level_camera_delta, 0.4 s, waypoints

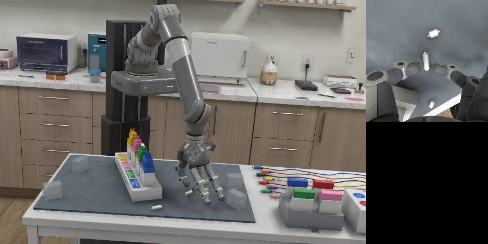R 70 665 1336, 0 100 0, 61 0 -79, 23, tips 0 -24 158, 30 125 157, 0 22 160, -30 125 157. Base. Camera 697, 2 30 95, 100 -6 0

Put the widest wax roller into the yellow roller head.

R500521502499500500499t500500500i500500500m500500500r500499500 B500500500
